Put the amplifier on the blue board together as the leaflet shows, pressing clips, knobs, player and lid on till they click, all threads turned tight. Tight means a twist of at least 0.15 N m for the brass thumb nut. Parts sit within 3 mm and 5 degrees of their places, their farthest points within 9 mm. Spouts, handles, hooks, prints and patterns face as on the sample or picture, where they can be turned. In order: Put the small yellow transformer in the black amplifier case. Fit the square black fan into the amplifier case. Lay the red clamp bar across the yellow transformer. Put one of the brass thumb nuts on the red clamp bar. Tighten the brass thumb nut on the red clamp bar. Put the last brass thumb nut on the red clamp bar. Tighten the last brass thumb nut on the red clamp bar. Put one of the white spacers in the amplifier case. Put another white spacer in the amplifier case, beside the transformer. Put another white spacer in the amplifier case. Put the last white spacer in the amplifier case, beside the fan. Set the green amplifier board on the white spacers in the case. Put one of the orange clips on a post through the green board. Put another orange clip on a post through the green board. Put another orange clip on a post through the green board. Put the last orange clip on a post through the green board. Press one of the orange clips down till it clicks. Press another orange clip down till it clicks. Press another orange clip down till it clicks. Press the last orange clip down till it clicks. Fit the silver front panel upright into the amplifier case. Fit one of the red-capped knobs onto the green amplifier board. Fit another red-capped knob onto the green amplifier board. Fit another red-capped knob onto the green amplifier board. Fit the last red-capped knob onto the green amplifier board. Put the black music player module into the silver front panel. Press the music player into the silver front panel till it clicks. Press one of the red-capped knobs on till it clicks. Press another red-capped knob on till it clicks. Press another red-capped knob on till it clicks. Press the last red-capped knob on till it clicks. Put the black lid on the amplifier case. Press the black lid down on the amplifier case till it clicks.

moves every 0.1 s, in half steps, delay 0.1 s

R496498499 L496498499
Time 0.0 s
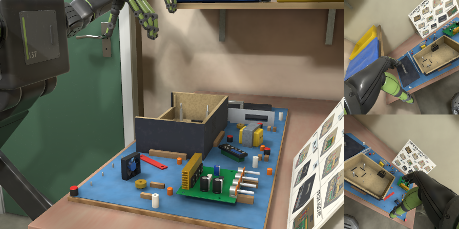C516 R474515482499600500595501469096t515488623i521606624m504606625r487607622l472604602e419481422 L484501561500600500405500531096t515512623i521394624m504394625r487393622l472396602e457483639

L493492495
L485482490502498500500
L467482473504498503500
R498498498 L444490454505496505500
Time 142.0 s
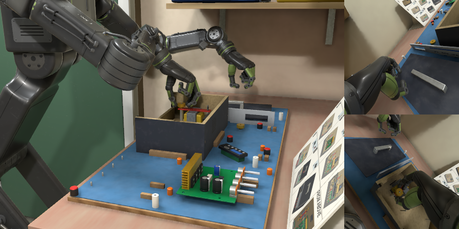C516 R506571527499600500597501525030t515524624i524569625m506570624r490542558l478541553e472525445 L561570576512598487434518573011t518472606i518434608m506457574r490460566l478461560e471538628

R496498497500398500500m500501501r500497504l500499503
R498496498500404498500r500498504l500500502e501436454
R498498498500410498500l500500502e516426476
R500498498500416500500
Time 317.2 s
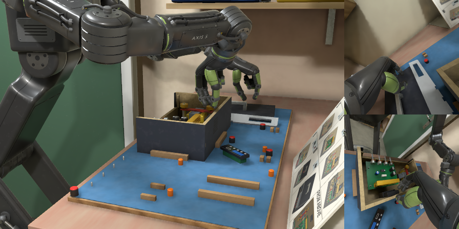C516 R525560486511599499463505593015t515532623i523562625m506562624r490540565l479539559e467510430 L562569549518598494407519533008t515469624i516436625m506456574r490460566l479461560e483538620

R534496491503540496500
R532500490500540498500m500501500
R534502491500538498500
R534502491501538496500
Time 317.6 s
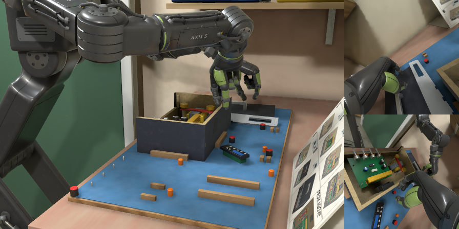C516 R533560484512599497492505600021t515529625i523565626m506565626r490540566l478539560e466510429 L562569549518598494407519533008t515469624i516436625m506456574r490460566l479461560e483538620

R534504491501540496500
R534506491501540496500
R531508492501538496500
R531510492501538496500
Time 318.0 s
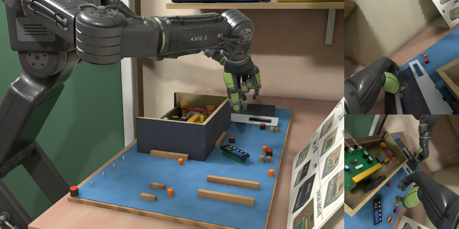C516 R541562481513599493521504598021t515529625i523565626m506565626r490540566l478539560e465511428 L562569549518598494407519533008t515469624i516436625m506456574r490460566l479461560e483538620

R531512492503540496500e504500503
R531516492503540496500
R532520490501538496500
R531526492500538498500
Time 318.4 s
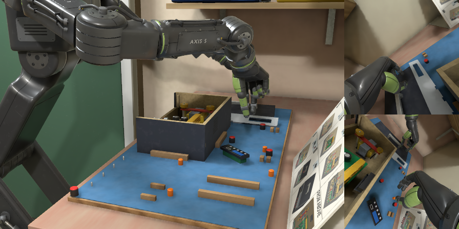C516 R548565479513599490549502587021t515529625i523565626m506565626r490540566l478539560e466512429 L562569549518598494407519533008t515469624i516436625m506456574r490460566l479461560e483538620

R531532492500540498500
R531542492501538496500
R527550492501534496500
R517550494500524498500
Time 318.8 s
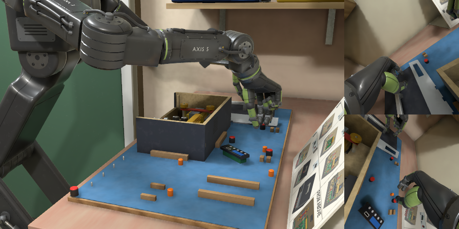C516 R555574477511599487571501570021t515529625i523565626m506565626r490540566l478539560e467516433 L562569549518598494407519533008t515469624i516436625m506456574r490460566l479461560e483538620

R508542497500512498500
R502524498
R498506500500502500500
R498496502
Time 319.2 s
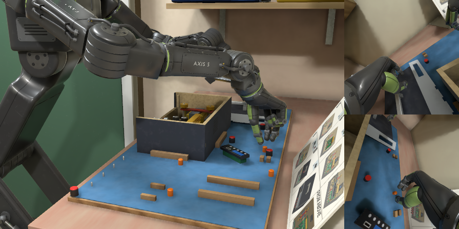C516 R557582476510599487577501564021t515529625i523565626m506565626r490540566l478539560e468519435 L562569549518598494407519533008t515469624i516436625m506456574r490460566l479461560e483538620

hold
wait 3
L498498498
hold
hold
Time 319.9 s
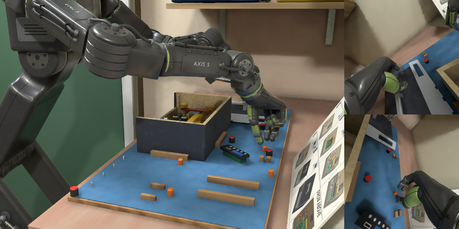C516 R557581476510599486577501563021t515529625i523565626m506565626r490540566l478539560e468518435 L562569549518598494407519533008t515469624i516436625m506456574r490460566l479461560e483538620

hold
R498504500
R498514500
R498522502
R498522502
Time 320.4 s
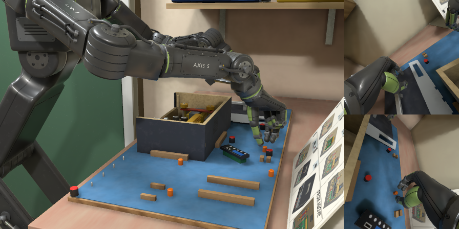C516 R557584476510599487577501563021t515529625i523565626m506565626r490540566l478539560e468520436 L562569549518598494407519533008t515469624i516436625m506456574r490460566l479461560e483538620

R498518502498500498500
R498510500
R498504500500500500500
hold
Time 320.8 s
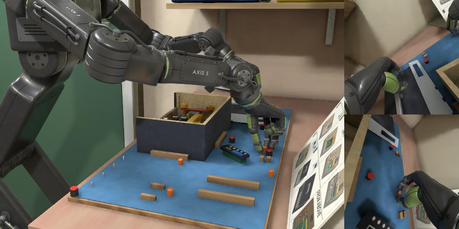C516 R557587476511598486577500563021t515529625i523565625m506565626r490540566l478539560e468521437 L562569549518598494407519533008t515469624i516436625m506456574r490460566l479461560e483538620

hold
Rt500506500i500495500m500495500
hold
R496500499t500506500i500494500m500494500
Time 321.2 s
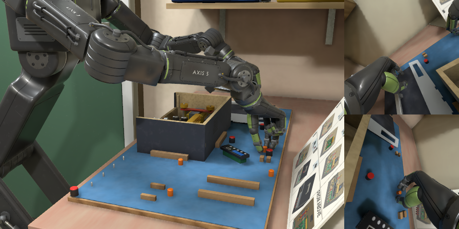C516 R557587476511598486577500563016t515532625i524563626m506562626r490540566l478539560e468521437 L562569549518598494407519533008t515469624i516436625m506456574r490460566l479461560e483538620

Rt500505500i500493500m500494500
Rt500505500i500493500m500494500
Rt500505500i500491499m500494500
Rt500502499i499494498m500498499
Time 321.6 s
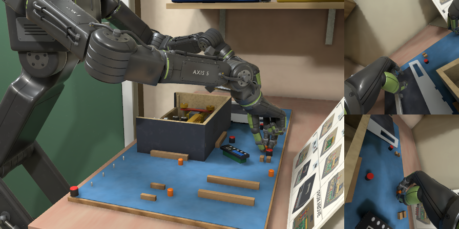C516 R557587477511598486577500563005t515537625i524559627m506556626r490540566l478539560e468521437 L562569549518598494407519533008t515469624i516436625m506456574r490460566l479461560e483538620

Rt501507498i499495498m500497498r500500499l501500499
Rt501508497r500500497l501500497
hold
Rt501506498r500500497l500500497
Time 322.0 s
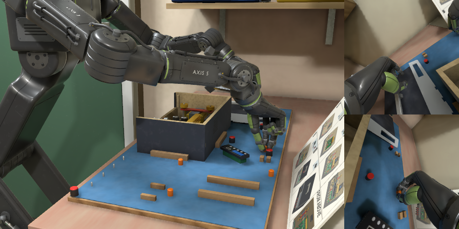C516 R557587476511598486577500563003t515538625i524557626m507555626r490540564l479539558e468521437 L562569549518598494407519533008t515469624i516436625m506456574r490460566l479461560e483538620

Rr500500497
hold
R496498499i499495498r500501498l500501498
R496486499
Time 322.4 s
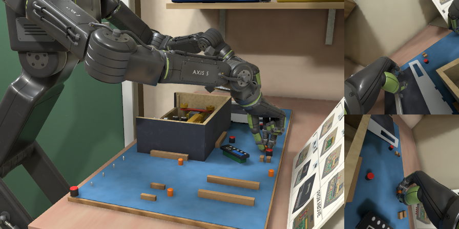C516 R557587476511598486577500563003t515538624i524557626m507555626r490540561l479539555e468521437 L562569549518598494407519533008t515469624i516436625m506456574r490460566l479461560e483538620

R494468501500502500500i499496499m499498499e503482490
R489442507500506500500t501505499i499497499
R480426513500508500500
R466418526500516500500t501505498m500499499l500500501
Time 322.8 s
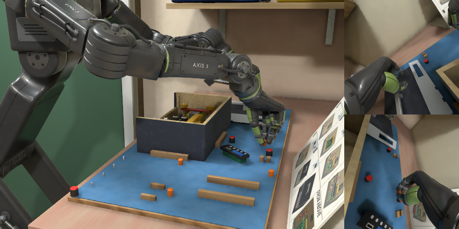C516 R556579477510598486579501561003t515537625i524557626m506555625r490541560l479540554e467516433 L562569549518598494407519533008t515469624i516436625m506456574r490460566l479461560e483538620

R453418536500524500500t501506498i499496499
R439428544500530500500
R430444551500536500500t501506498i499495498m500498499l501500499
R423464556500538500500r499501499
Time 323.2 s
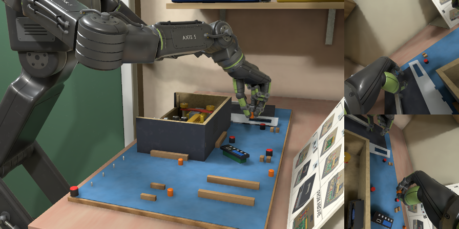C516 R545563485508598484589500545003t515538624i524557626m506555625r490541560l478540555e465513429 L562569549518598494407519533008t515469624i516436625m506456574r490460566l479461560e483538620

R419480559500538500500
R419498561500540500500e518522529
R421512560500540500500
R432530551500534502500
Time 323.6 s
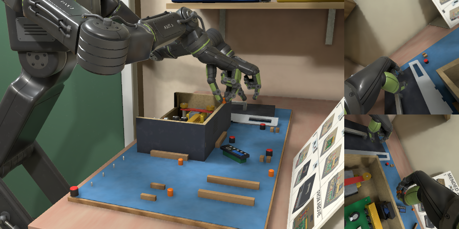C516 R528560497504598482598499518003t514538624i525557626m506555625r490542559l479540554e467518434 L562570549518598494407519533008t515469624i516436625m506456574r490460566l479461560e483538620

R448542541500528502500
R466544526500520502500
R480540511500512502500t502505499i499496499m500499500
R490536503r500500501l500500501
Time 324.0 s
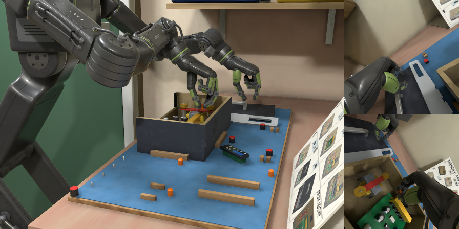C516 R518568505500598482600499499003t514538624i525557626m506555625r490542559l479540554e468526441 L562569549518598494407519533008t515469624i516436625m506456574r490460566l479461560e483538620

R494534501500502500500
R496520499
R498506500
hold
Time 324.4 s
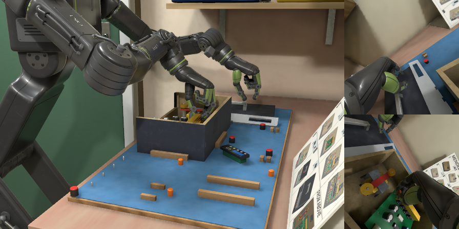C516 R517574505500598482600500498003t515538624i525557626m506555625r490541560l478540555e467528442 L562569549518598494407519533008t515469624i516436625m506456574r490460566l479461560e483538620

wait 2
R496498499
R494500499
R494506499
R496510499
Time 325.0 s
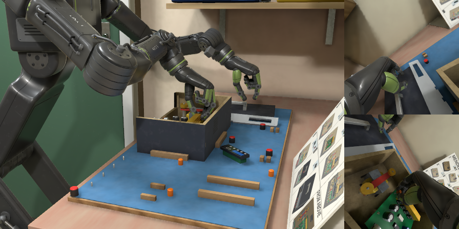C516 R517574505500598482600500498003t515538624i525557626m506555625r490541560l478540555e466529442 L562569549518598494407519533008t515469624i516436625m506456574r490460566l479461560e483538620

R496512499
R496510499
hold
hold
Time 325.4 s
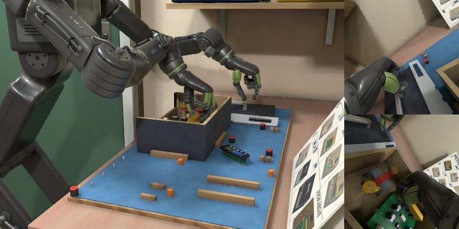C516 R517577505500598482600500498003t515538624i525557626m506555625r490541560l478540555e466530442 L562569549518598494407519533008t515469624i516436625m506456574r490460566l479461560e483538620

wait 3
R498498498
Re503494496
hold
hold
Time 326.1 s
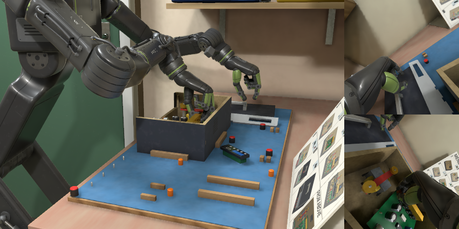C516 R517577505500598482600500498003t515538624i525557626m506555625r490541560l478540555e466529442 L562569549518598494407519533008t515469624i516436625m506456574r490460566l479461560e483538620

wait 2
R498500498
R498502498t501504499i499497499
Rt500501500i500499500m500499500
Rt500499500i500501500m500501500
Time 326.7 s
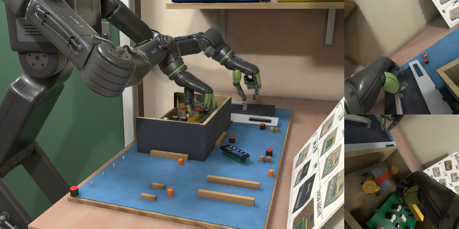C516 R517577505500598482600500498004t515537625i525557626m506555625r490541560l478540555e466529442 L562569549518598494407519533008t515469624i516436625m506456574r490460566l479461560e483538620

R496500499t500497500i500503500m500504500
Rt500495500i500505500m500506500
hold
Rt500498500r500500501
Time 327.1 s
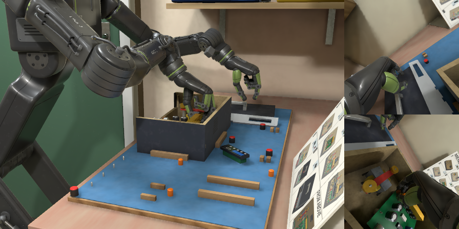C516 R516577504500598482600500498014t515533625i525562626m506561625r490541560l478540555e466529442 L562569549518598494407519533008t515469624i516436625m506456574r490460566l479461560e483538620

Ri499500500r500499503l500499502
Rt500496500i499503499m500504500r500499504l501498503
Rr500499503
Rr500500502l500500502
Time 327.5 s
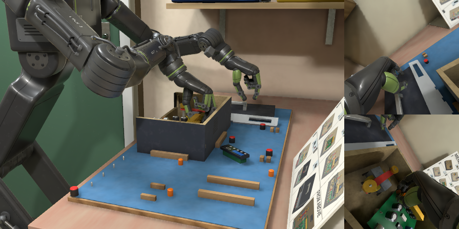C516 R516577505500598482600500498020t514530625i524565625m506564625r490540564l479539557e466529442 L562569549518598494407519533008t515469624i516436625m506456574r490460566l479461560e483538620

Rr500500502l500500502
R498494500r500500502
R498480500i500499500
R498462498
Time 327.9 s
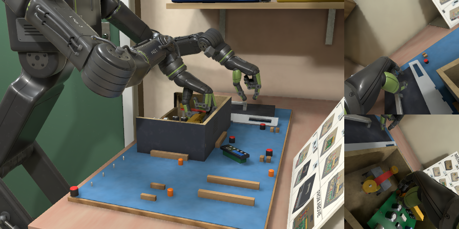C516 R516576505500598482600500498022t514529625i524565625m506565626r490540566l478539559e466529441 L562569549518598494407519533008t515469624i516436625m506456574r490460566l479461560e483538620

R501452494
R504450488
R510452475502500498500
R518454458504500499500e493466465
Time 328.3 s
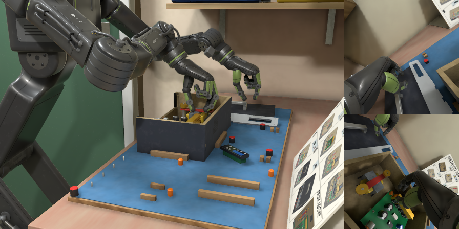C516 R518566502500598482600499498021t514529625i524565625m506565626r490540566l478539559e467525439 L562569549518598494407519533008t515469624i516436625m506456574r490460566l479461560e483538620

R533462436506500499500
R544472417506500501500
R549486408508500501500
R549498408508500499500
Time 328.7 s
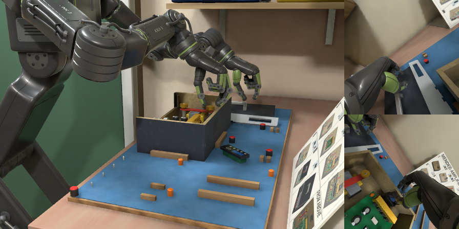C516 R527560486500599487600500498021t514529625i524565625m506565626r490540566l478539559e461518428 L562569549518598494407519533008t515469624i516436625m506456574r490460566l479461560e483538620

R549508408506500499500
R549516408506500501500
R547522410508498501500e477486477
R547526412508498499500e482488483
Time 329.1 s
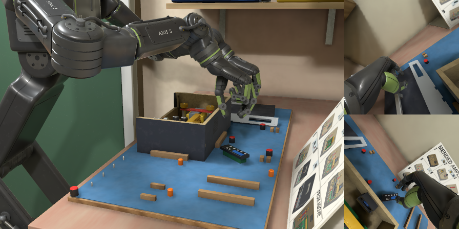C516 R538564466499600493600501498021t514529625i524565625m506565626r490540566l478539559e455515421 L562570549518598494407519533008t515469624i516436625m506456574r490460566l479461560e483538620

R545530413506500499500
R544538415506500499500
R541548421506500499500
R536552432506500499500
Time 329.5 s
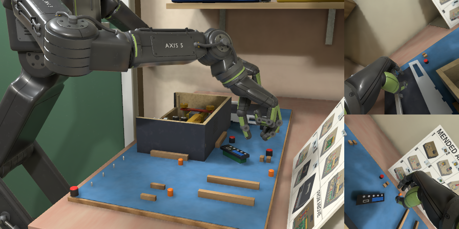C516 R548572448499600498600501499021t514529625i524565625m506565626r490540566l478539559e454515421 L562569549518598494407519533008t515469624i516436625m506456574r490460566l479461560e483538620

R525548455
R511540477
R503524494
hold
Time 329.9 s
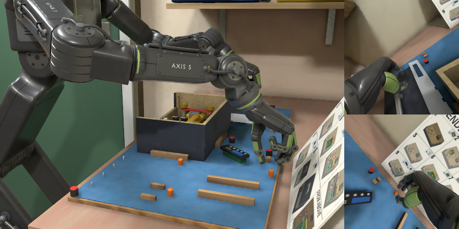C516 R552582441499600500600501499021t514529625i524565625m506565626r490540566l478539559e455518423 L562569549518598494407519533008t515469624i516436625m506456574r490460566l479461560e483538620

hold
R498496502
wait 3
R499496504
hold
hold
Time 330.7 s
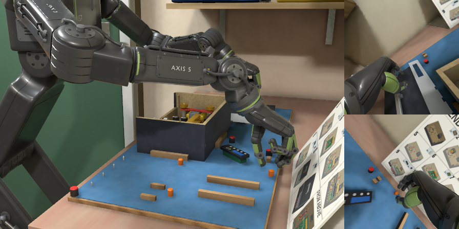C516 R552581441499600499600501499021t514529625i524565625m506565626r490540566l478539559e455518424 L562569549518598494407519533008t515469624i516436625m506456574r490460566l479461560e483538620

hold
R498504502502500498500
R500512502
R500520502
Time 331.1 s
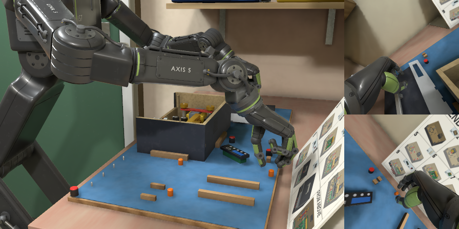C516 R552583441500600500600500499021t514529625i524565625m506565626r490540566l478539559e455519424 L562569549518598494407519533008t515469624i516436625m506456574r490460566l479461560e483538620

R500522502500498498500
R498520502
R498512500
hold
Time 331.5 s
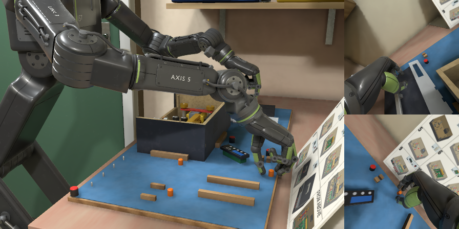C516 R552587441500600501600500500022t515528625i524565625m506565626r490540566l478539559e455521425 L562569549518598494407519533008t515469624i516436625m506456574r490460566l479461560e483538620

hold
Rt500506500i500495500m500495500
R498498502
Rt500507500i500495500m500494500
Rt500507500i500495500m500494500
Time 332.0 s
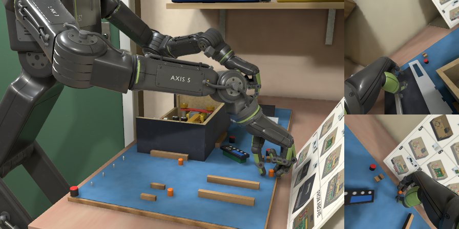C516 R552587441500600501600500500014t515532625i524560625m506561626r490540566l478539559e455521425 L562569549518598494407519533008t515469624i516436625m506456574r490460566l479461560e483538620

Rt500507499i500495500m500494500
Rt500509499i500494500m500494500
Rt500503499i500494500m500499499
Rt501506498i499499499m500498498
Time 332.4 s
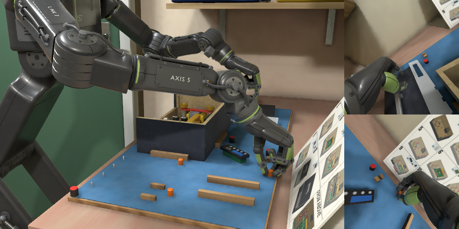C516 R552587441500600501600500500005t515535626i524555626m506555626r490540566l478539559e455521425 L562569549518598494407519533008t515469624i516436625m506456574r490460566l479461560e483538620

Rt501510497i499498498m500497498r500500498l501501498
Ri499499499r500500497
Rt501509497i499498499r500500497l501500497
R498496502i499497499r500500497l500500498
